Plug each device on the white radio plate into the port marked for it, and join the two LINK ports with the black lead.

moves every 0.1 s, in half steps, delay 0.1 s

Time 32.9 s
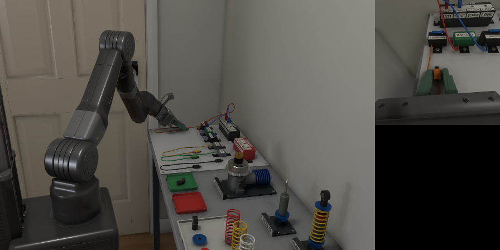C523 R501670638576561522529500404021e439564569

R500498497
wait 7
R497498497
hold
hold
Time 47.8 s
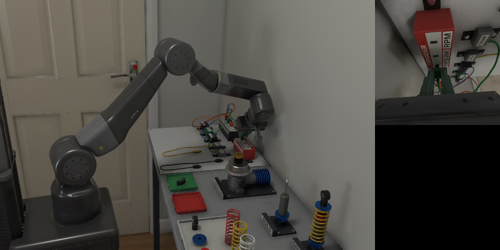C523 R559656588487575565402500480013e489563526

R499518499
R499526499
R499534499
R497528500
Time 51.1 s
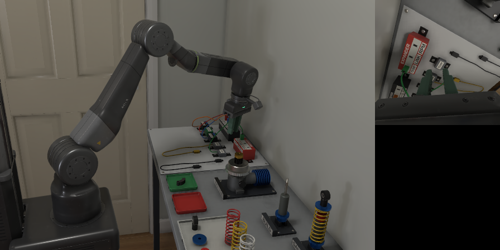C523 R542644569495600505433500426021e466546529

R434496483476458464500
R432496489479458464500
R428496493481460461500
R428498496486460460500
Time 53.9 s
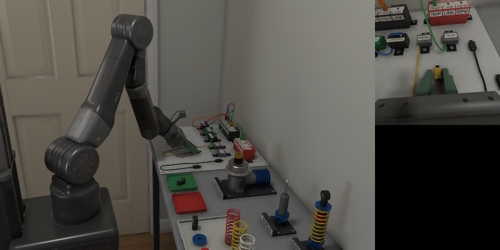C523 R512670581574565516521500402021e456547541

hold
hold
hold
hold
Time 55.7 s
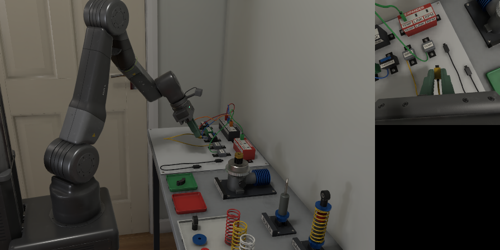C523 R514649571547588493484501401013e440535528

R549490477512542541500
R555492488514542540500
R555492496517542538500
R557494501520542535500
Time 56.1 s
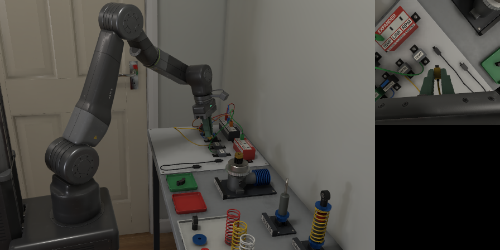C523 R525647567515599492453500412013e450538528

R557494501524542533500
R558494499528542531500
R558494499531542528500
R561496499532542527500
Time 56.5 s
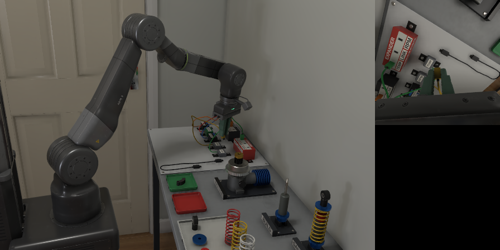C523 R539646568488598514425500434013e470547526

R561496499533540523500
R564498499536540520500
R562500500538542518500
R561510502539542514500
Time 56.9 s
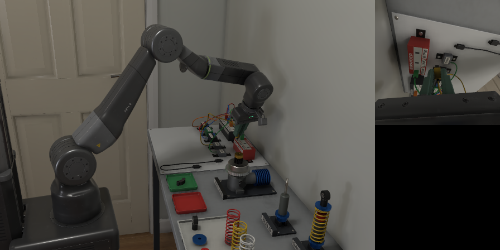C523 R554646568481587545408500461013e483554520

R555522505537540510500
R536536508526526507500
R513544512511512502500
R502528510
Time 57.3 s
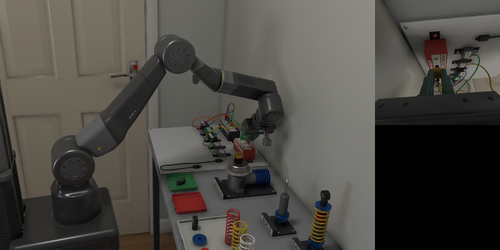C523 R562653570488576564402500481013e490560517

R497508503
hold
hold
R499502499
R499504499
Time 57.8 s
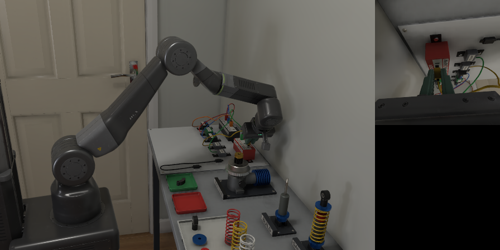C523 R562655570488576564402500481013e491560517

R499506499
R497508500
R497514500
R497520497
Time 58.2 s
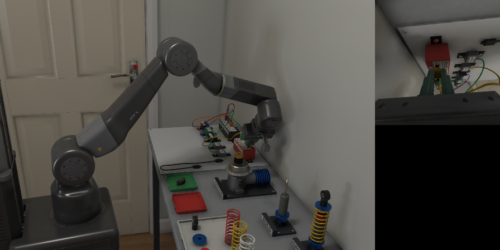C523 R562656570488576564402501481013e491561517

R497528497
R499534499
R497532500496500502500
R497524500
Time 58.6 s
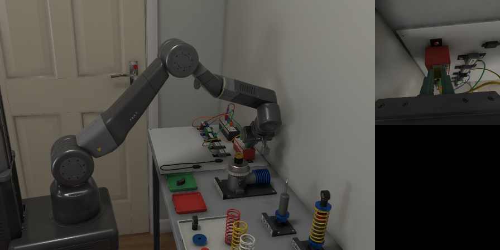C523 R562658570488574566402501481013e493562517

R497512500
R497502500
R497496500
R499494499
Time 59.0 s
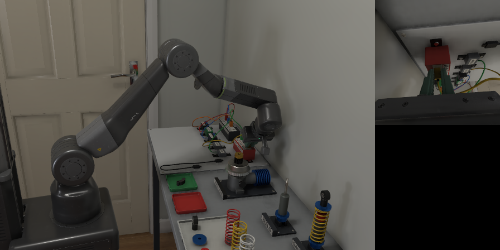C523 R562658570488575565402500481013e492562517

hold
hold
R499498499
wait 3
R499498499500500500510
R499498499500500500508
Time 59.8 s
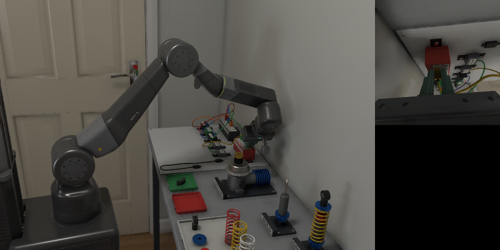C523 R562658570488576564402500481013e492562517

hold
hold
R497488492499500499500
R496466475494496497500
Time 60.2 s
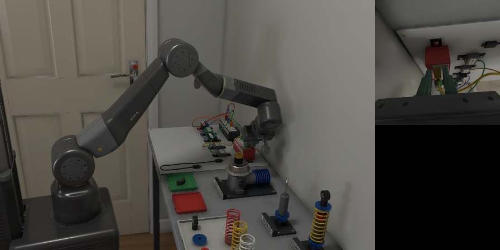C523 R562657570488576564402500481021e491561517

R489452462484490496500
R476462467467482491500
R465478476456474486500
R461488483453470484500
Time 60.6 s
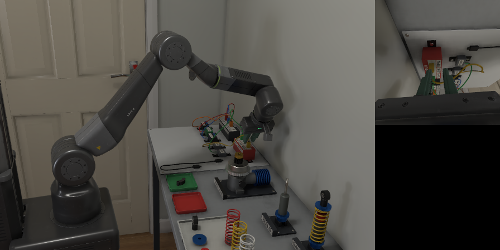C523 R558649563486589544405501468021e484555518

R461494486453468481500
R460498490454466479500
R462500494458464478500
R463502496461464475500
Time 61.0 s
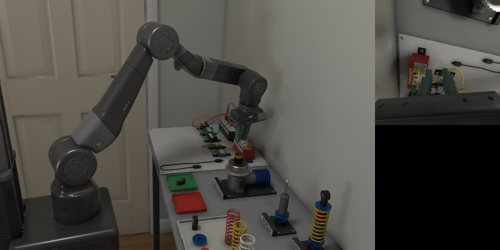C523 R550648561495599509416500445021e474550526

R463502496463462472500
R465504497468460470500
R465504497470460467500
R463504499473460467500
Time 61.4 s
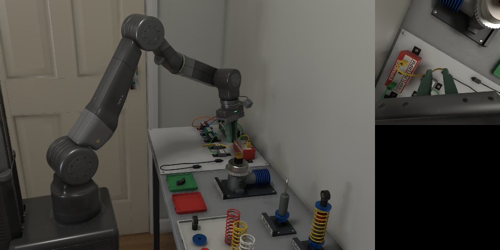C523 R543649560515598487434500425021e465546530

R463504499476460467500
R465506497480458465500
R465506497486456465500
R465506497489458468500
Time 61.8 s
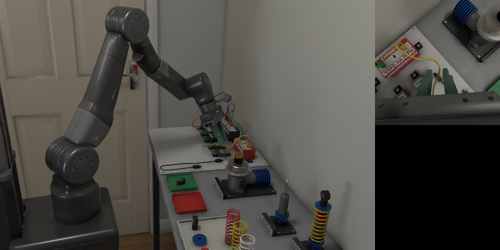C523 R535651560545587481461500408021e454541530

R467508497490460469500
R469508498495462473500
R472510498498466476500
R476512500501470479500
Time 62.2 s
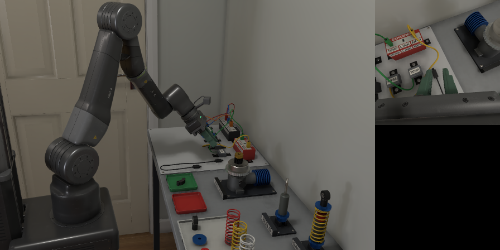C523 R527653560569572494493499400021e450537526

R482514499501470482500
R486516498501472482500
R490520499502474486500
R500522500502480489500
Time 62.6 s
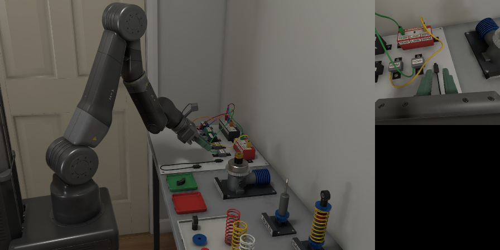C523 R523657560577563510514500401021e455538522

R506520500502486491500
hold
R500500500
hold
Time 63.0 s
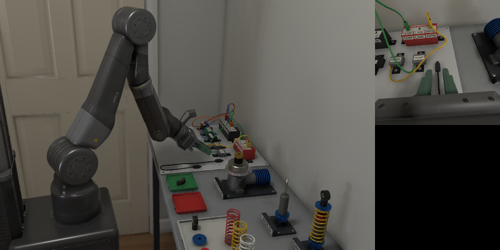C523 R523660560578560516520500402021e460540522

hold
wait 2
R501498499
hold
hold
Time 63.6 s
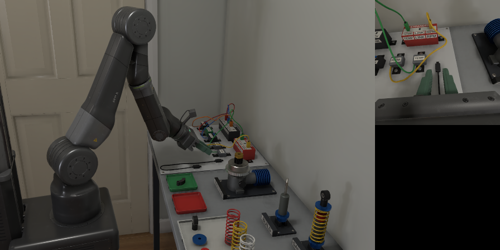C523 R524660561578560516520500402021e460540522

hold
R517516502
R534534504
R538540506
R533534506
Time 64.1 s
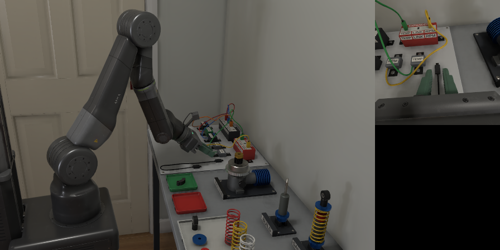C523 R527664561578560516520500402021e465543524

R521522503
R510512501
R503506500
hold
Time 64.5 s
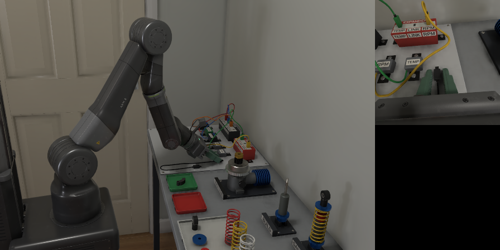C523 R533670562578560516520500402021e472548526

hold
R499498499500502500479
hold
hold
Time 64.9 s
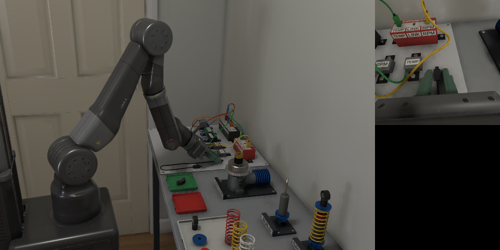C523 R533670562578560515519500402021e472549527

hold
hold
hold
R499466499
R500438500
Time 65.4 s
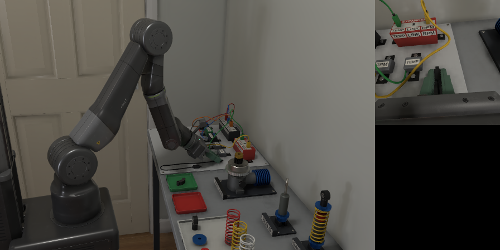C523 R533670562578560515519500402013e472549527

R499442501498508509500
R500460503498516517500
R502470504499520518500
R502474504498520517500
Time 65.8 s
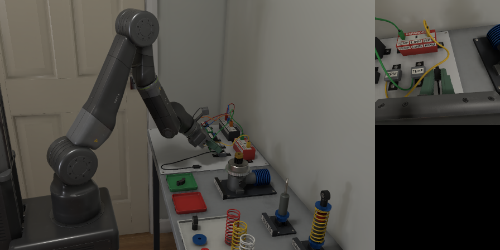C523 R533658563574567509511500401013e459540524

R504478504498520517500
R504480504499520518500
R504478504499522521500
R506478505501524523500
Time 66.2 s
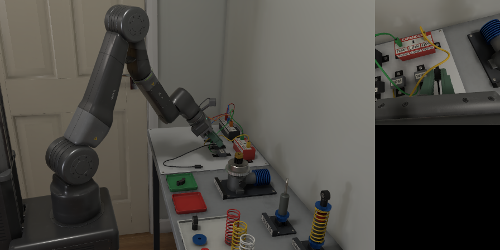C523 R535653565564577498497500400013e452539528

R509478511503528527500
R513480518506534532500
R518486522509538538500
R522494526512540541500
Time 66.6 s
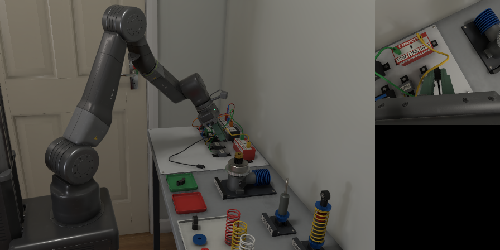C523 R537649567548587489477501403013e453540531

R525498526517542540500
R526498524520542537500
R528496520523540534500
R528494517524540533500
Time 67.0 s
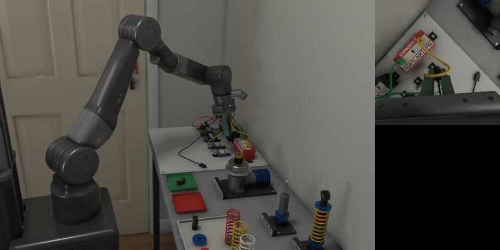C523 R543649574516598490448500414013e464548536

R530492514528542531500
R533490511531542528500
R533486509534542526500
R533484506535542524500
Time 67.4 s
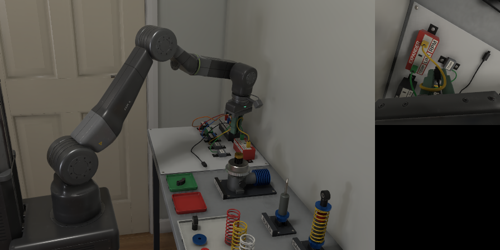C523 R551647578490599513421500438013e479557533

R534486504536542520500
R535494503538542518500
R528512502539542514500
R523530499537538510500
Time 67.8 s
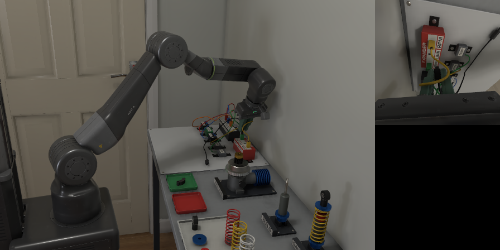C523 R558646579484588544406500466013e485559525

R513542498524526506500
R504546496511512502500
R499530499
hold
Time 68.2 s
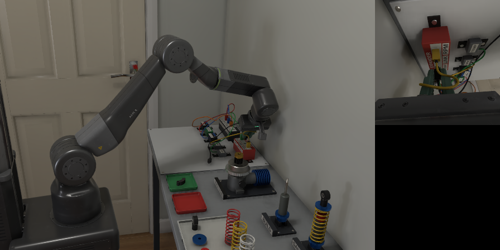C523 R561654579488580560402500481013e488560523

hold
hold
hold
hold
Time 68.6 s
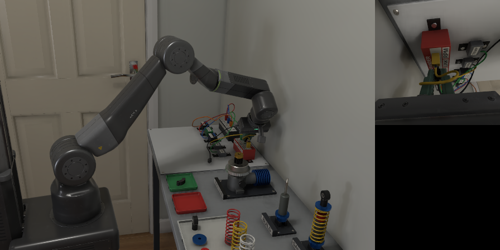C523 R561655579489580560402500482013e489561523

hold
hold
hold
hold
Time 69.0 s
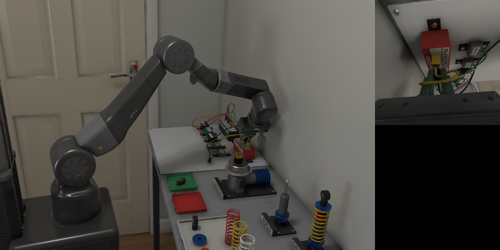C523 R561655579489580559402500481013e489561523

hold
hold
hold
hold
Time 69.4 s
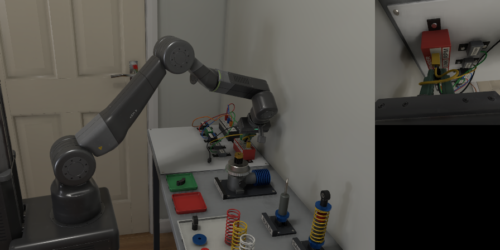C523 R561655579489580559402500481013e489561523

hold
hold
R499504499
R499508499
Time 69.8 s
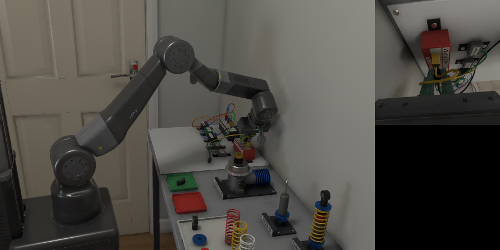C523 R561655579489580559402500481013e489561523

R499510499
R499512499
R499516499
R499522499
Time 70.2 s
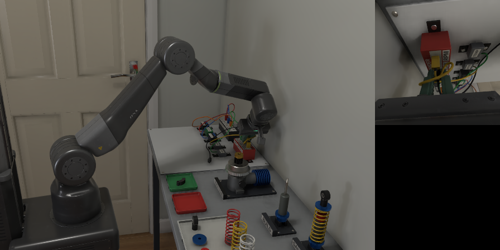C523 R560657579489579560402500481013e489561523

R499530499
R499536499
hold
hold
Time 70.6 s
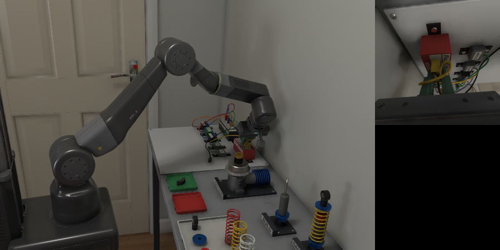C523 R560658579489578561402501482013e490562523

R499516499
R499506499
R499500499
R499496499
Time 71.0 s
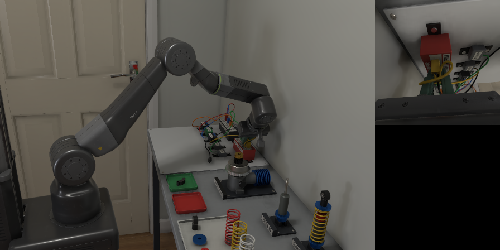C523 R560658579489579560402500482013e490562523

hold
hold
R499496499500500500510
R499496499500500500508
hold
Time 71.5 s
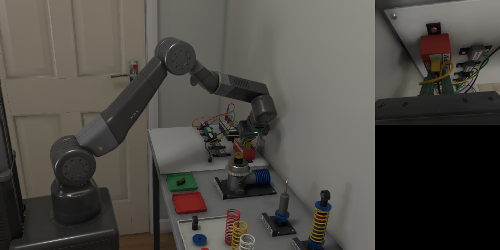C523 R560658579489580559402500482013e490562523

hold
R498484490497500500500
R496456478493502499500
R482440467481504497500
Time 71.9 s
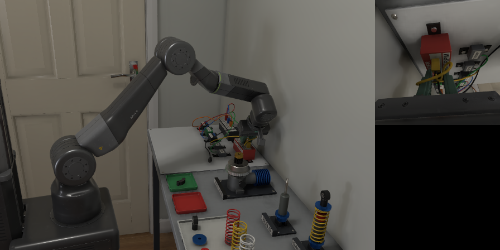C523 R560656578489581558402500482021e487559522

R462444462463506493500
R448458465450506492500
R442472471444508492500
R441486476444510492503
